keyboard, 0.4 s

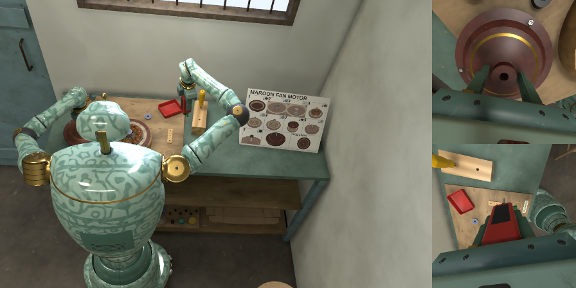R 7 1250 1193, 0 100 1, 36 1 -93, 42. L -490 1487 1217, 0 100 0, 71 0 -70, 57. Base. Camera 1547, 9 79 61, 99 -11 0

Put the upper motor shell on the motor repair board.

R> x10 L> a8 r36 s13 q3 x23
